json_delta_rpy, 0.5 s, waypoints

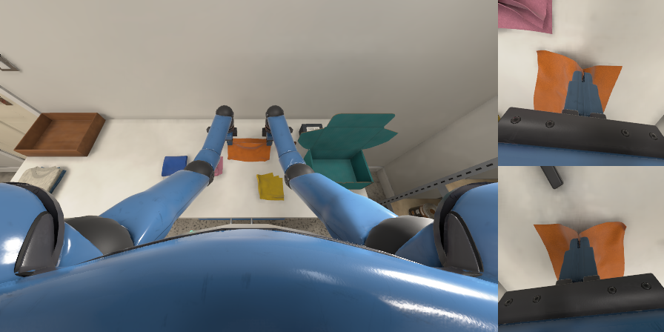R 632 -113 73, 2 0 -100, -100 1 -2, 2. L 639 107 67, 2 0 -100, 100 0 2, 2. Base. Head 0 63. Camera 95 0 842, 45 0 -89, 0 -100 0

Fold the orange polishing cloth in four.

{"right": {"position": {"x": 8.7, "y": 6.0, "z": 50.1}, "rotation": {"roll": 0.0, "pitch": -1.8, "yaw": 0.0}, "grip": 0.00}, "left": {"position": {"x": 6.0, "y": 5.3, "z": 46.1}, "rotation": {"roll": 0.0, "pitch": -1.8, "yaw": 0.0}, "grip": 0.00}, "base": {"forward": 0.1, "left": 0.1, "turn_left": 0.0}}
